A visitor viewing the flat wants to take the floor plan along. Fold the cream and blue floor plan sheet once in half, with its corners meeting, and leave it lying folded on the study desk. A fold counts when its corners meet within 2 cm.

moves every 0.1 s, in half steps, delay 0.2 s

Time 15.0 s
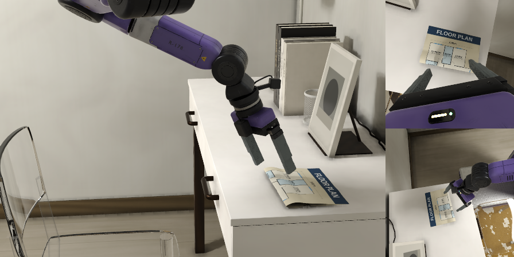C519 R547637589540591506536490407110e445536588

R501502503508522501500
R502504501502504501500
hold
hold
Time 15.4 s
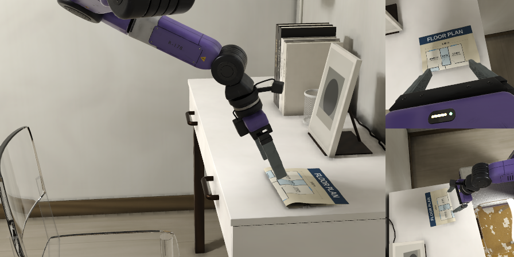C519 R547637589540591506514500401110e445536588

R513514505500502500500e498522495
R523530507500504500500e504548491
R526540506500504500500e513546494
R521544506500504500500e518532498
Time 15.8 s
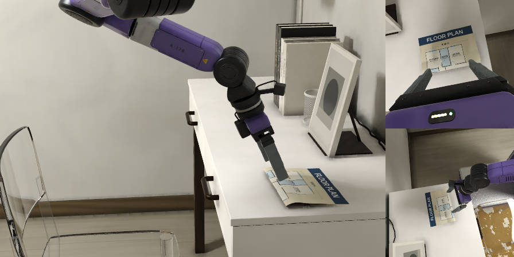C519 R549640589540591505512500401110e446542588

R515540506e511524498
R507532503e504520495
R503526503e496514494
R501524503e496512494
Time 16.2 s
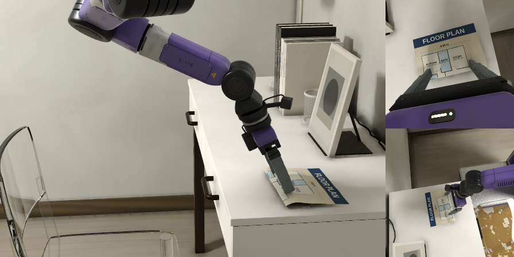C519 R552647590541591504511500401110e450546588

R501516503e495508496
Re495506496
hold
hold
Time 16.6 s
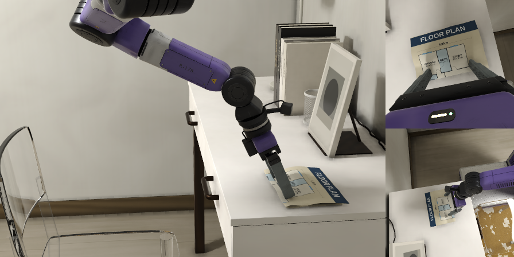C519 R553649590541591505511500401110e450549587

R499492502
R496472500
R490442503
R480420501e454454493
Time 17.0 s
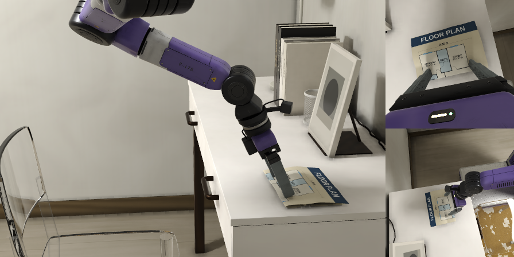C519 R552646590541591504511500401110e449547588

R471414497e434486472
R467420498e428512459
R470438499e440516461
R477456499e456512470
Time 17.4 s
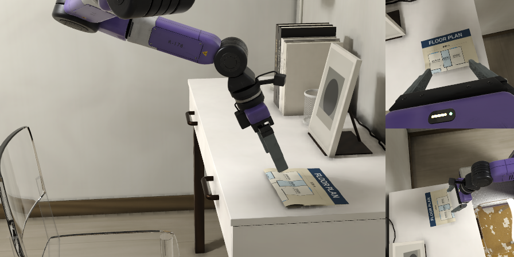C519 R547630589541591505511500401110e442541585

R489478500e475508482
R497496501e488502491
Re495500496
hold
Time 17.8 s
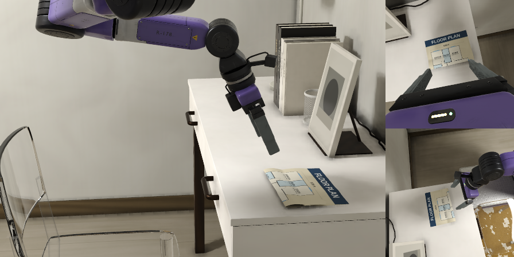C519 R543622589541591505511500401110e433544579

hold
hold
hold
hold
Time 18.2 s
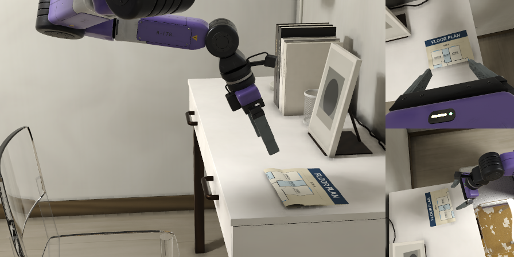C519 R543622589540591505511500401110e433545579

hold
hold
hold
hold
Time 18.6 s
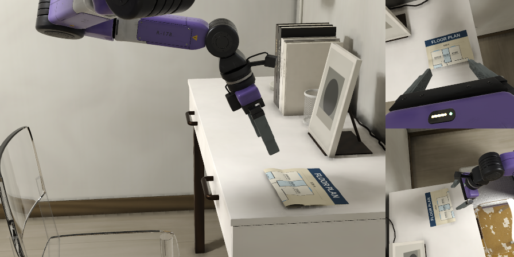C519 R543622589540591505511500401110e433545579

done
